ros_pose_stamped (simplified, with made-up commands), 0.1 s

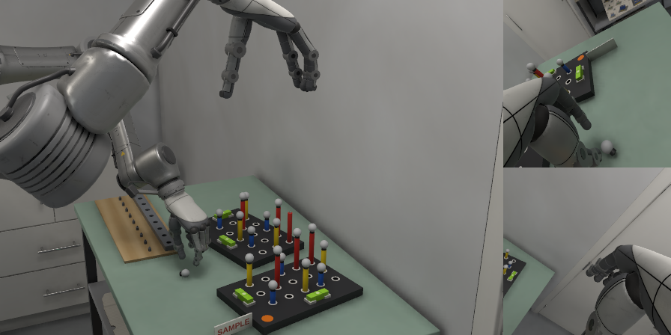R 538 -427 564, 0 0 -100, 100 0 0, 104, tips 9 -10 133, 25 112 135, 7 113 135, -11 113 131. L 557 29 52, 0 0 -100, -46 89 0, 17, tips 15 -27 134, 16 -74 135, 7 -47 80, -11 -43 72. Base. Camera 148 -1282 792, 37 86 -36, 92 -40 0
right_pose: {position: {x: 0.5382, y: -0.4268, z: 0.5642}, orientation: {x: -0.707, y: -0.707, z: 0.000, w: 0.001}}
right_gripper: {position: 0.1037}
right_thumb: {thumb_x: 0.0088, thumb_y: -0.0100, thumb_z: 0.1331}
right_index: {index_x: 0.0249, index_y: 0.1122, index_z: 0.1349}
right_middle: {middle_x: 0.0065, middle_y: 0.1127, middle_z: 0.1353}
right_ring: {ring_x: -0.0114, ring_y: 0.1131, ring_z: 0.1313}
left_pose: {position: {x: 0.5574, y: 0.0286, z: 0.0517}, orientation: {x: -0.236, y: 0.972, z: 0.000, w: 0.001}}
left_gripper: {position: 0.0168}
left_thumb: {thumb_x: 0.0148, thumb_y: -0.0274, thumb_z: 0.1341}
left_index: {index_x: 0.0163, index_y: -0.0735, index_z: 0.1355}
left_middle: {middle_x: 0.0071, middle_y: -0.0474, middle_z: 0.0805}
left_ring: {ring_x: -0.0106, ring_y: -0.0435, ring_z: 0.0717}
base: {forward: 0.0000, left: 0.0000, turn_left: 0.000}

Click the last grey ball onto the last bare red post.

left_pose: {position: {x: 0.5568, y: 0.0287, z: 0.0494}, orientation: {x: -0.195, y: 0.981, z: 0.006, w: -0.014}}
left_gripper: {position: 0.0166}
left_thumb: {thumb_x: 0.0144, thumb_y: -0.0273, thumb_z: 0.1340}
left_index: {index_x: 0.0157, index_y: -0.0737, index_z: 0.1355}
left_middle: {middle_x: 0.0062, middle_y: -0.0474, middle_z: 0.0801}
left_ring: {ring_x: -0.0106, ring_y: -0.0442, ring_z: 0.0712}
base: {forward: 0.0001, left: -0.0002, turn_left: 0.000}
